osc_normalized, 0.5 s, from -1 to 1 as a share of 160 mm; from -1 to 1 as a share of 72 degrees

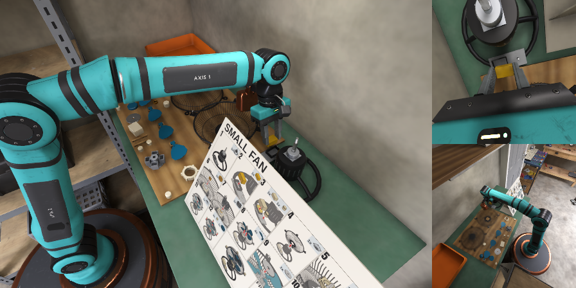R 772 -168 95, -1 -26 -97, -100 3 0, 37. Base. Camera 385 -523 637, 31 59 -74, 86 -51 -5

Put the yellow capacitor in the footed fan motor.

[0.036, -0.020, -0.136, 0.002, 0.002, 0.014, 0.51, 0.000, 0.000, 0.000]
